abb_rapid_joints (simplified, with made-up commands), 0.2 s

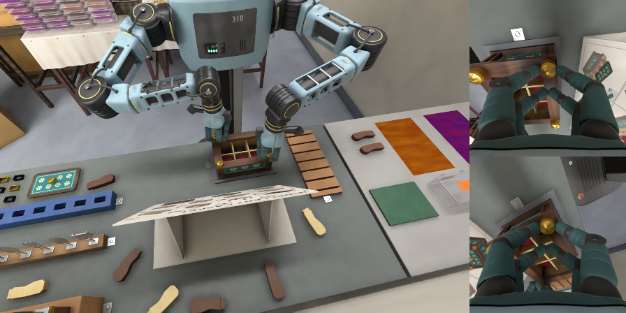R joints 68 40 -78 129 72 -94 -65, 344 -73 96, 5 8 -100, -88 48 0, 19, tips 18 -18 131, 19 18 131, -19 8 128, -19 -9 127. L joints 88 32 -95 102 -90 79 62, 446 61 96, -1 -10 -99, 99 -14 0, 20, tips 19 18 131, 19 -18 131, -19 -7 128, -19 8 128. Torso joints 670. Base. Camera 840 -119 691, -56 11 -82, 20 98 -1
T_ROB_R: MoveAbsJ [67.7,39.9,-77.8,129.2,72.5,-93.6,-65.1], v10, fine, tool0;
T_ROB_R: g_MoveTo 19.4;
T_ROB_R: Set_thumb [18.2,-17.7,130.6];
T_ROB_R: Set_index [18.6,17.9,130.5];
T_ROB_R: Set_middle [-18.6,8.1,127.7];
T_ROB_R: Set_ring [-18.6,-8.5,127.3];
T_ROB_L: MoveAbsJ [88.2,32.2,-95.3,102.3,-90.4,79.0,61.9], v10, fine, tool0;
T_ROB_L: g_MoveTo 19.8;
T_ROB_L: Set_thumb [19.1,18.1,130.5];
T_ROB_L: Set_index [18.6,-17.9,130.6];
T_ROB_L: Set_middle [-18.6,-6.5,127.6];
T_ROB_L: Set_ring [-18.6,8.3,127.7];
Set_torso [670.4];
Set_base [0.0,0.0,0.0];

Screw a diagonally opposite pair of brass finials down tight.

T_ROB_R: MoveAbsJ [65.5,39.5,-76.1,129.7,68.6,-97.0,-31.5], v50, fine, tool0;
T_ROB_R: g_MoveTo 4.7;
T_ROB_R: Set_thumb [18.4,-11.0,128.5];
T_ROB_R: Set_index [18.6,6.3,126.7];
T_ROB_R: Set_middle [-18.6,7.7,127.6];
T_ROB_R: Set_ring [-18.6,-8.5,127.1];
T_ROB_L: MoveAbsJ [88.1,31.8,-95.3,101.5,-87.8,81.4,26.7], v40, fine, tool0;
T_ROB_L: g_MoveTo 5.2;
T_ROB_L: Set_thumb [18.9,11.9,128.3];
T_ROB_L: Set_index [18.6,-7.5,126.8];
T_ROB_L: Set_middle [-18.6,-5.8,127.2];
T_ROB_L: Set_ring [-18.6,7.6,127.2];
Set_base [0.2,-0.1,0.0];
